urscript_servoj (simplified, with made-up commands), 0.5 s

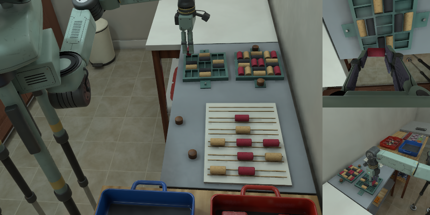R joints -75 111 86 93 69 93 8, 696 231 92, 0 0 -100, -45 -89 0, 44. Torso joints 618. Base. Camera 372 -874 795, 12 74 -66, 96 -25 -11
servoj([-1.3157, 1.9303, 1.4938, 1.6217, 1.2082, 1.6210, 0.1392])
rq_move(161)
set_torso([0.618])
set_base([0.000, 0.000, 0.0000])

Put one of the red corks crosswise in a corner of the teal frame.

servoj([-1.3283, 1.9050, 1.5414, 1.5996, 1.2378, 1.5846, 0.0606])
rq_move(171)
